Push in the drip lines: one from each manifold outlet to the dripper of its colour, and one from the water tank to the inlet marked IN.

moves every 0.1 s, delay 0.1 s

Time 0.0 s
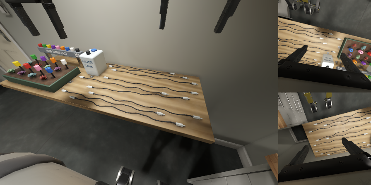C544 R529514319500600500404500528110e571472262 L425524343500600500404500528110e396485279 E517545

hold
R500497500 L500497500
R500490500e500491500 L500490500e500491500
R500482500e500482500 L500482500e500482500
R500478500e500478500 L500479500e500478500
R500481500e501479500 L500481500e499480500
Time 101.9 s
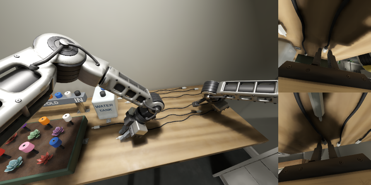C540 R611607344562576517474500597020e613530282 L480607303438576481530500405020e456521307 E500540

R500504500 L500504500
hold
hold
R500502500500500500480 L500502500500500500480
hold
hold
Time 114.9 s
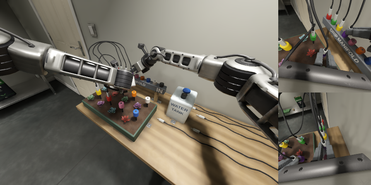C539 R487571391437563545558499582012e566533310 L476579364480563575596499526012e423515305 E500540

R501513499496499497500 L501512499495501499500
R500508499497500498500 L501507500496500500500
R500503499498500499500 L501502500498500500500
R500498500499500500500 L501498500
L501497500500501500500
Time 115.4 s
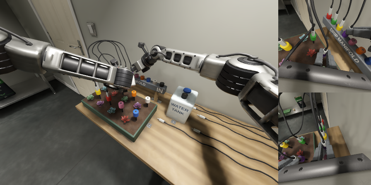C540 R488571389437564544557500582012e566532308 L476578362480564574596500526012e423514303 E500540

R500497500
hold
hold
hold
hold
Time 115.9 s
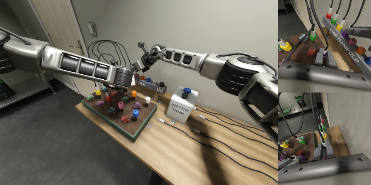C540 R488571389437564544557501582012e566532308 L476578362480564574597500526012e423514303 E500540

R500497499501500500512 L501497500501500500512
hold
R500500499
hold
R501502500 L499501499
R503499498 L500498496
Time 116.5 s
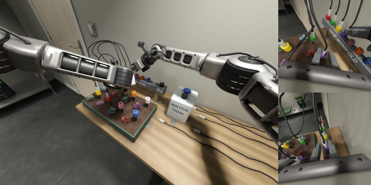C540 R487570389437564544557500582024e566532308 L476577362480564575597500526024e423514303 E500540

R507494495 L502494492e500493498
R511489492 L503489487e501490497
R516484488 L504484483499501500500e498487495
R519480484499499498500 L504479479497504501500
R521476480498498496500 L503475477496507503500
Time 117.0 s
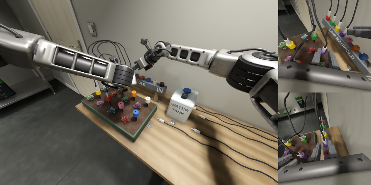C540 R493565385437564544557500582024e576527306 L477572356481564574597500525024e422508300 E500540

R522473477497497494500 L501472477494511504500
R524472475496496493500 L500470478492514504500
R523473474496496492500 L499471479491515505500
R522477473495496491500 L498475480491515505500
R520483474495496491500e513480488 L496481483491516505500
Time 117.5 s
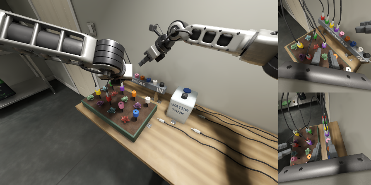C540 R505550373443574537552497585024e587516300 L478556344492573568600510501024e412499292 E500540

R518490474496497491500 L494487486491516505500
R517495475496497491500 L492492488491516505500e483497486
R516498475495496492500 L492495489491516505500
R516499475495496492500 L491496489491516506500
R516499475496496491500 L491496489491516506500
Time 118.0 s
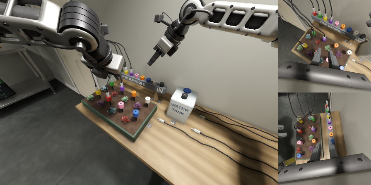C540 R515546359454584527546497589024e593509295 L474551337504583556594516470024e402498285 E500540

R516498476496496491500 L491495489491515505500
R516498476496496491500 L491495489491515505500
R516498476496497491500 L491496489491516506500
R516498475495497491500 L491496489491516506500
R516498475495497492500 L490496489491516505500
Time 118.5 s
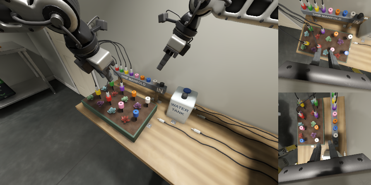C540 R524545346467593519540496592024e597505290 L469548331509591540579518442024e397500281 E500540

R516498475496496492500 L490495489491516505500
R516498475496496491500e506491490 L490495488491516505500
R516497476496496491500 L490495488491516506500
R516497476496497491500 L490495488491516506500
R517498475495497491500 L490495489491516505500
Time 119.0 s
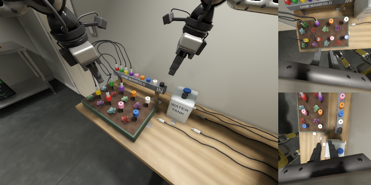C540 R531544334480597511534497594024e600502286 L464546325509597523559513421024e395501280 E500540

R517498475495496492500 L490495489491515505500
R516497476496496492500 L490495489491515505500e502497500
R515497478497497492500 L491495489492514505500
R512498482497498493500 L492496491494512504500
R508499488497498496500 L494497495496508503500
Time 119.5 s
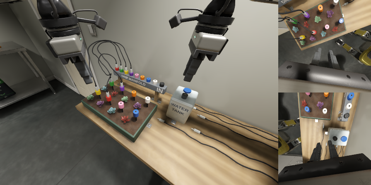C540 R540542321495600503527498596024e603500282 L459543319504600505534503406024e396501280 E500540

R504499493498499498500 L497499498497504502500
L499499499
L500500499
R500500500 L500500500500500500500
hold
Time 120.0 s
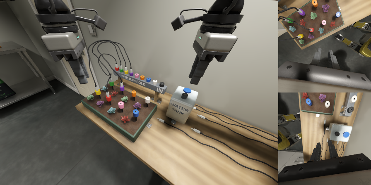C540 R542542317499600500526500597024e604499281 L457542317501600500526500404024e396501281 E500540

L500500500 B500500498
B500500490
B500500477
R501500500 B500500463
B500500451
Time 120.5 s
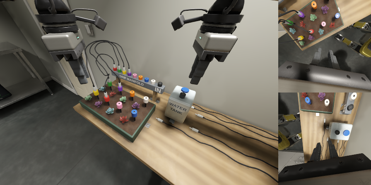C540 R543542317499600500526500597024e605499279 L457542317501600500526500403024e397501282 E500540

L501500500 B500500441
R501500500 L501500500 B500500433
B500500427
L501500501 B500500424
B500500424
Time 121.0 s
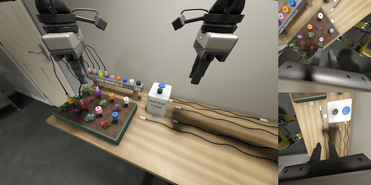C540 R543542317499600500526500597024e604500280 L458542317501600500526500403024e396501281 E500540

L500500500 B500500427
B500500432
B500500439
B500500448
B500500460
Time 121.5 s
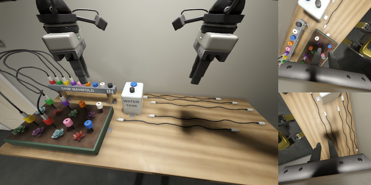C540 R543542317498600500526500597024e605500279 L458542317501600500526500404024e397501283 E500540

L499500500 B500500473
R499500500 B500500487
R498500500 L498500499
hold
hold
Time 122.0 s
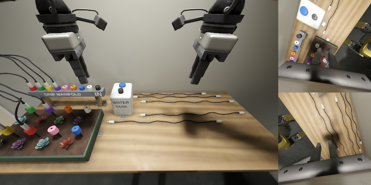C540 R543542317498600500526500597024e604499281 L457542317501600500526500404024e396501281 E500540

hold
R505504500500499498496 L501504500500501502500
R511509501499498496500 L501509501500502504500
R522518502499497492500 L502518502501503508500
R532525503499496489500 L504525503502505511500
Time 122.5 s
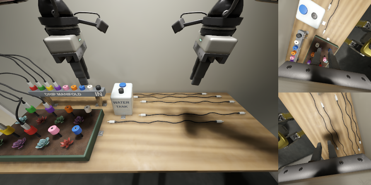C540 R546544318503600500524500597020e606501280 L458544318497600500524501403024e398501283 E500540

R540531504498495486500 L505531503502506514500
R544534505498494485500 L506534503502507516500
R545535504498494484500e510512496 L506535504502507516500
R544535504498494484500e508512497 L506534504502507516500
R544534504498494484500e508513497 L505534504502507516500
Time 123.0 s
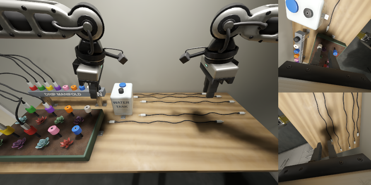C540 R568562320529596498514498599020e611508279 L460562319470595505511509401024e411502293 E500540

R544535505498494484500e508513497 L505534504502507516500
R543534505499494484500 L506534504502506515500
R540534504499494486500 L506534504502506514500
R536534504499495488500 L505534503501505512500e532513514
R532534504499496490500 L505534503501504510500
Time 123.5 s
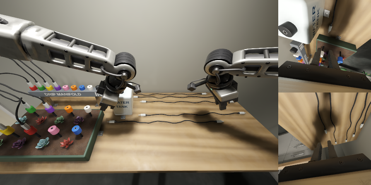C540 R588579322552585500503498600020e614514278 L463578321448584512498513401024e425507301 E500540

R527532503499497492500 L504532502501504507500
R522528502499498494500 L504528502501503505500
R515520501500499496500 L502520501501502504500
R509512501500499498500 L502512501
R504505501500499499500 L501506500
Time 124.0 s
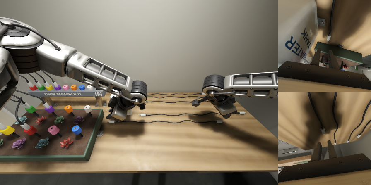C540 R602595323564577501498500600020e615521279 L465594322437576517489514402024e438516306 E500540

L500502500500500500500
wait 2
R500500500
R500501500 L500500500
R500504500500501500500 L500503500
R500508500 L500507500500499500500
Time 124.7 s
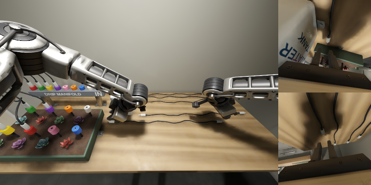C540 R603596324564577502497500600020e615522279 L465595322437576518489514402024e438516307 E500540

R500514500500502500500 L499514500
R500519500501503500500e498513505 L499519500500499500500
R500520500501503500500e498514505 L500519500500499500500
R500517500500502500500 L500517500500499500500
R500513500500501500500 L500513500
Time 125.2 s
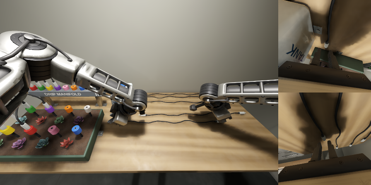C540 R603604324564576499502500600020e613527282 L465603322437576516491514401024e440522308 E500540

R500510500 L500510500
R500507500 L500507500
R500505500 L500505500
R500502500
hold
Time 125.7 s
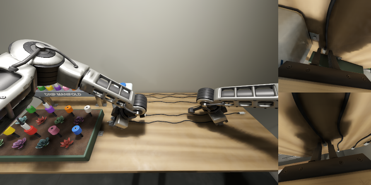C540 R603608324565576499502499600020e613529283 L465608323437576516492514401024e441524308 E500540

R500502500500500500480 L500501501500500500476
hold
hold
hold
R500502501500500501500
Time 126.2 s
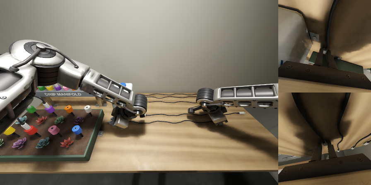C540 R603608324565576499503500600012e613529283 L465608323437576516492514401012e441524308 E500540

hold
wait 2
R499499501 L501498500
R498494501 L502493501
R497485501 L504484501
R495477500 L505477500500500499500
